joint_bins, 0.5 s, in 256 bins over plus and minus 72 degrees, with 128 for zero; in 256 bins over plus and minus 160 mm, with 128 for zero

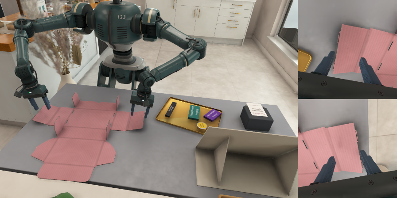R joints 87 45 -113 82 -79 61 -157, 505 -256 55, -2 16 -99, 16 -97 -16, 60. L joints 76 59 -99 106 -98 64 -123, 424 247 54, 2 -16 -99, 16 -97 16, 60. Torso joints 408. Base. Camera 1240 472 720, -81 -18 -56, -23 97 3

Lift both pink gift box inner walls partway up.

127 128 125 125 132 124 123 139 125 129 128 126 129 124 124 140 128 128 128 128
